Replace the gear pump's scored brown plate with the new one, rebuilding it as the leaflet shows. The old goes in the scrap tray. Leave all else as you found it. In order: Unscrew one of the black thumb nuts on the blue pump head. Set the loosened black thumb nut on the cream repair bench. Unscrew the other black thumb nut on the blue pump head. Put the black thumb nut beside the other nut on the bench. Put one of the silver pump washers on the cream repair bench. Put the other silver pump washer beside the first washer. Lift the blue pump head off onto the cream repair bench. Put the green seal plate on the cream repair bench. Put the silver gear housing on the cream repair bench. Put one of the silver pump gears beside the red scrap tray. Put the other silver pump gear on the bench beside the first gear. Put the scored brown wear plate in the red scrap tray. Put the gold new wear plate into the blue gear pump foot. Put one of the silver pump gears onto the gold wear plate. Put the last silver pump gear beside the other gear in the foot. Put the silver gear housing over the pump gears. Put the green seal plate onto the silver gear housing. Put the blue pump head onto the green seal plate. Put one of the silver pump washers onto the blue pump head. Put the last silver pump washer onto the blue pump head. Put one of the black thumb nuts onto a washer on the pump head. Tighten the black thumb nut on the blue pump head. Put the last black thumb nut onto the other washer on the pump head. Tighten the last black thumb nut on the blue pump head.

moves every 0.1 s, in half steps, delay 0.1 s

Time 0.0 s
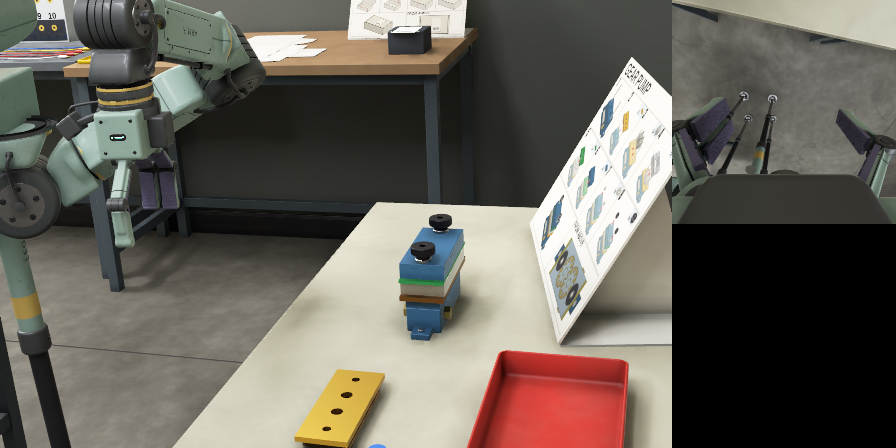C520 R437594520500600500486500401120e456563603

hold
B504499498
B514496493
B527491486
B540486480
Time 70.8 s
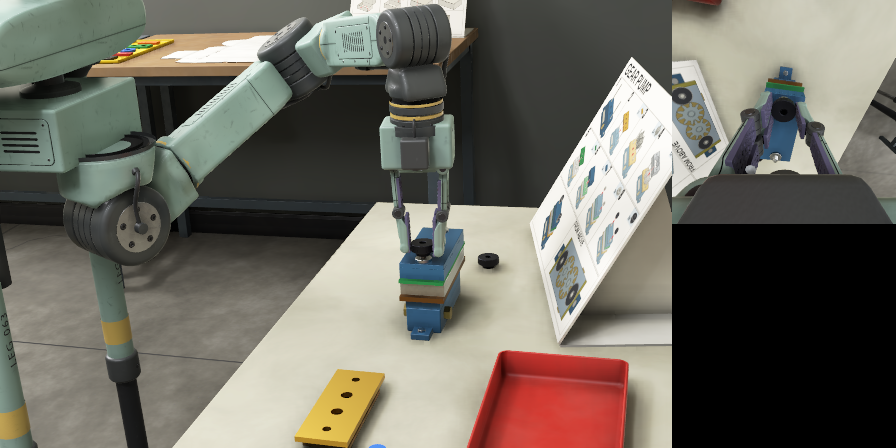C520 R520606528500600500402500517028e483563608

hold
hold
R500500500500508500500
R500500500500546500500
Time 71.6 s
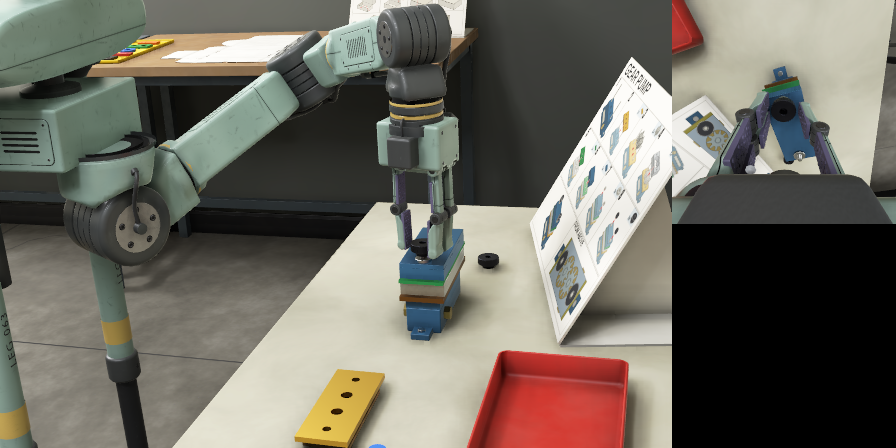C520 R520606528500600500423500563036e486570608

R500502500500616500500e502506501
R500498500501612498500e497496500
R500500500500614500500e503506500
R500500500500612500500e500500500
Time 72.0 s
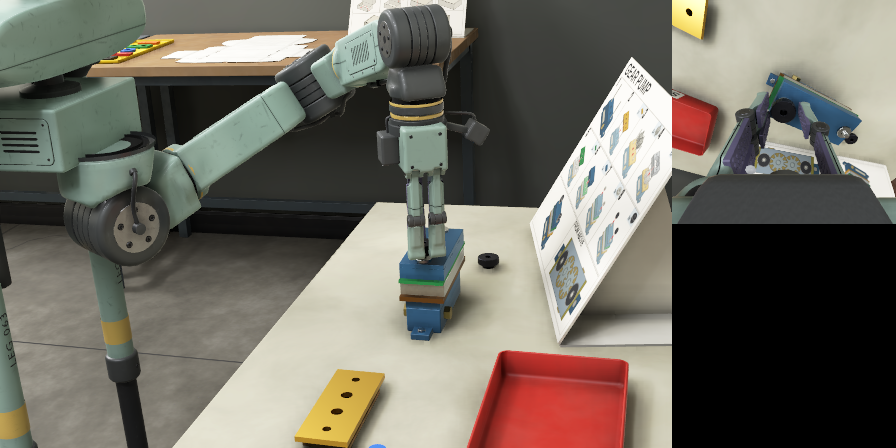C520 R520606528500600500496500600036e488573608

R500500500500616500500e497494500
R500500500501614498500e500498500
R500500500500616500500e500500500
R500500500500616500500e503506500
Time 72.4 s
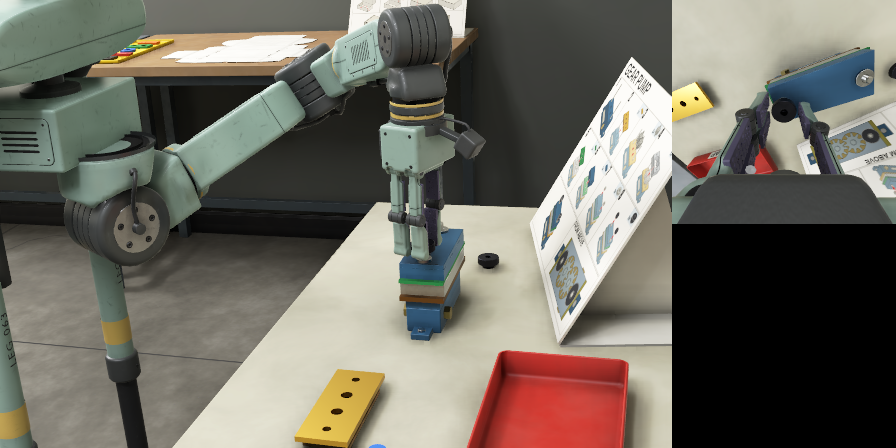C520 R520606528500600500569500572036e488573608

R502500501500612500500e497496500
R500500500500616500500e499498502
R500500500500614500500e497496500
R500500500500616500500e503506500
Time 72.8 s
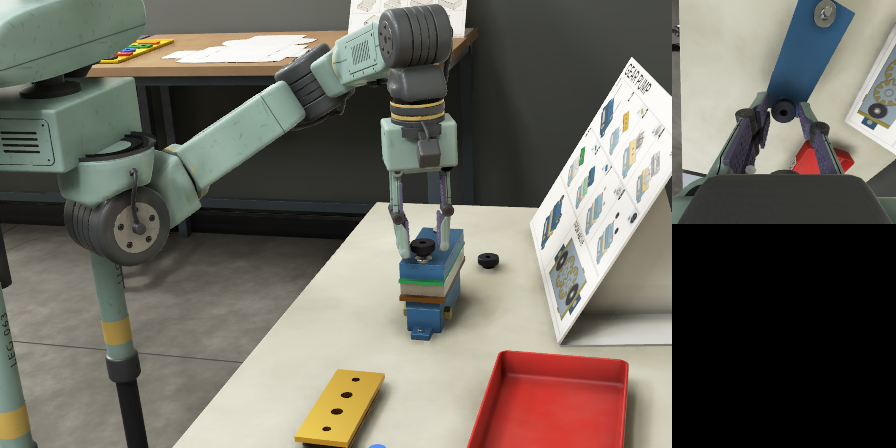C520 R520606528500600500600500497036e488573608

R500500500500616500500e500502500
R500500500500616500500e498494499
R500500500500612500500e500500500
R500500500500612500500e502502501
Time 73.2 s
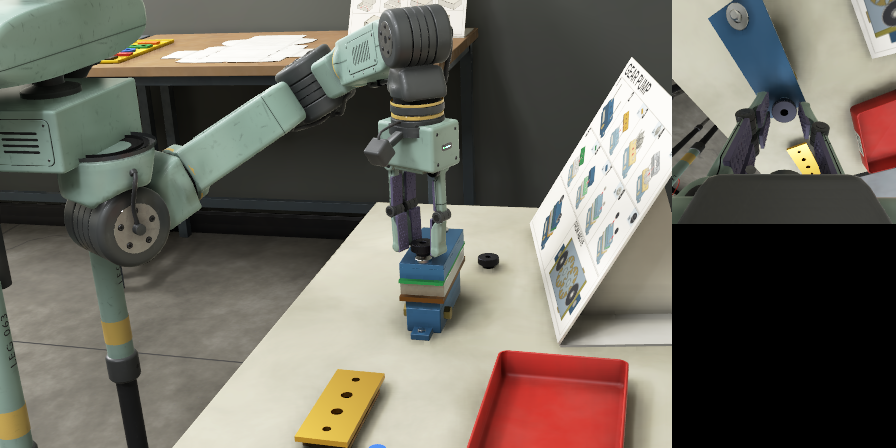C520 R520606528500600500565500424036e488573608

R500500500500614500500e503506500
R500500500500616500500e496494502
R500500500500614500500e502504501
R500500500500614500500e499500502
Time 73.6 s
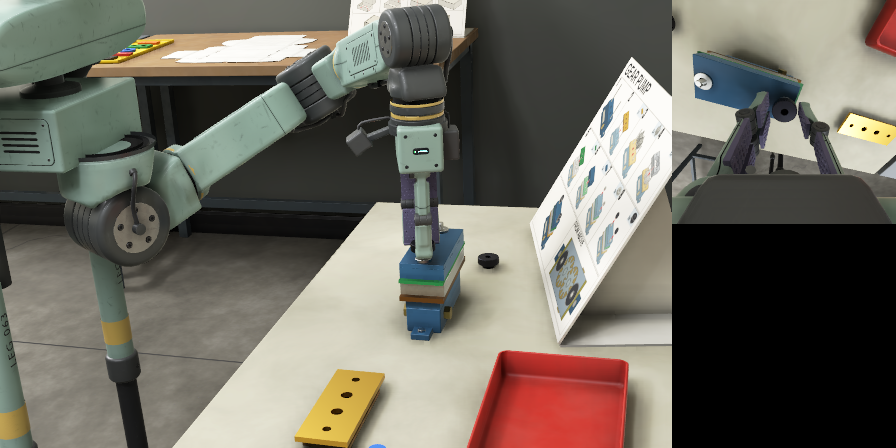C520 R520606528500600500478500402036e489573608

R500500500500606500500e503508500
R500500500500568500500
R500500500500528500500
hold
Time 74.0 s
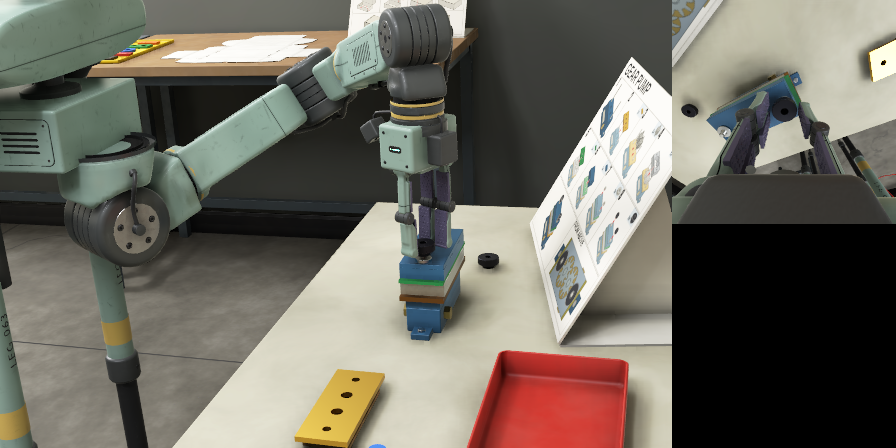C520 R520606528500600500427500431036e489574608

R498500499500500500487
hold
hold
hold
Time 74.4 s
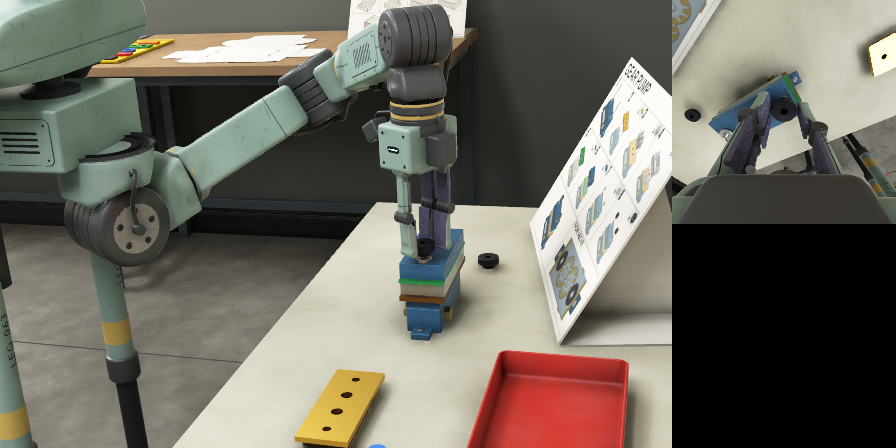C520 R520606528500600500426500433030e489575607

hold
hold
R502500501500492500492
R502500501500456500500
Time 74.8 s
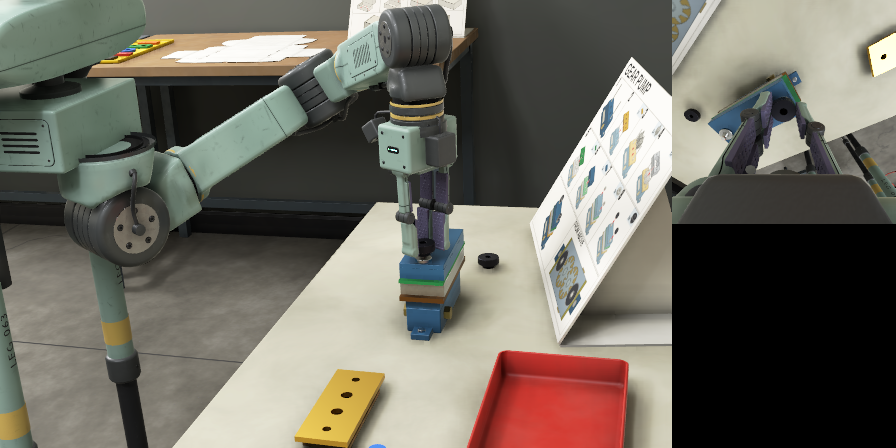C520 R520606528500600500426500433028e489575607

R502500501500414500500
R502500501500392500500e472450504
R502500501500390500500
R502500501500390500500e482468501
